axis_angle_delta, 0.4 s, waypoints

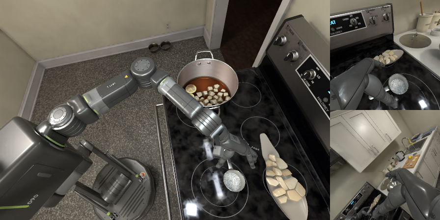R 327 -105 471, 34 92 -17, 94 -34 5, 96, tips 15 -12 123, 21 106 124, 4 106 125, -13 107 122, -28 104 102. L 563 466 122, 28 -38 -88, -80 -60 0, 96, tips 15 12 123, 21 -106 124, 4 -106 125, -13 -107 122, -28 -104 102. Camera 498 276 780, -38 31 -87, 79 60 -14

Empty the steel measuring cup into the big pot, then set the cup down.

right position: 0.0 0.0 0.0
left position: 0.5 -0.5 -1.5
